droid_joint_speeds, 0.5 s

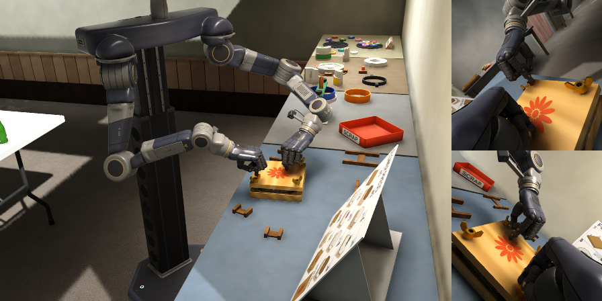R joints 39 17 -77 104 28 -51 -12, 431 64 933, 20 27 -94, 58 74 34, 0, tips 21 44 80, 19 40 122, 6 44 75, -10 40 66, -22 39 60. L joints 60 66 -97 76 121 -65 -86, 461 174 919, 1 -25 -97, -4 97 -25, 0, tips 21 -44 80, 19 -40 122, 6 -44 74, -10 -40 67, -22 -39 60. Torso joints 649. Base. Camera 1378 -848 1658, -70 57 -44, 65 76 -5

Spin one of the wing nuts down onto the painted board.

[0.00, -0.05, -0.02, 0.03, -0.06, -0.01, 0.01, 1.00, 0.000, 0.000, 0.000, -0.001, 0.011, 0.003, 0.000, 0.000, 0.000, 0.000, 0.000, 0.000, 0.000, 0.000, 0.000, 0.00, 0.00, 0.00, 0.00, 0.00, 0.00, 0.00, 1.00, 0.000, 0.000, 0.000, -0.002, -0.006, 0.003, 0.000, 0.000, 0.000, 0.000, 0.000, 0.000, 0.000, 0.000, 0.000, 0.000, 0.000, 0.000, 0.000]
